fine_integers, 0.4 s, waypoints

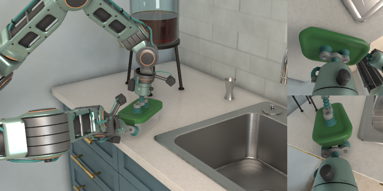R 438 365 25, 24 85 -47, 96 -27 -1, 40. L 461 441 59, -14 0 -99, -27 -96 4, 0. Camera 771 -836 639, -21 90 -37, 98 22 -2
43833,36503,2516,-18112,-13638,-10764,4000,46062,44090,5876,30840,-4289,-2231,0

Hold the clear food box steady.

44116,36701,2376,-18143,-13639,-10726,4000,46101,44078,6220,30808,-4279,-2497,0
